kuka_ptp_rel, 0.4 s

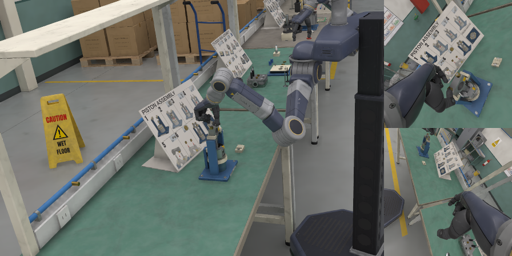R joints 83 94 -44 98 126 -102 -27, 342 -303 353, 0 0 -100, 50 87 0, 49, tips 15 3 125, 15 90 125, 6 44 74, -10 40 66, -22 39 60. L joints 98 66 -42 89 83 -104 -35, 325 539 212, 0 0 -100, -97 25 0, 9, tips 18 -29 106, 18 -64 108, 6 -43 74, -10 -40 66, -21 -39 60. Torso joints 547. Base. Camera -644 1756 874, 61 -69 -39, -78 -61 -13

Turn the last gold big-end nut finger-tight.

R: PTP_REL {A1 -0.06, A2 -0.02, A3 -0.06, A4 -0.05, A5 -0.07, A6 0.02, A7 -0.05}
R: GRIP(49.1)
L: PTP_REL {A1 1.29, A2 -3.64, A3 -1.54, A4 14.24, A5 -12.56, A6 2.69, A7 26.47}
L: GRIP(9.6)
